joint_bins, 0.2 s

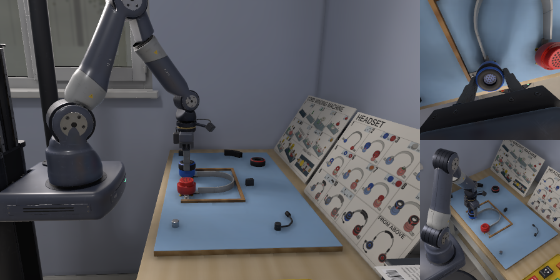R joints -28 33 109 0 38 29, 374 168 63, 0 -1 -100, 0 -100 1, 59. Torso joints 494. Base. Camera 396 -834 409, 6 97 -25, 100 -6 1

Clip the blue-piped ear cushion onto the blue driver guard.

128 126 128 128 130 128 119 128 128 128 128
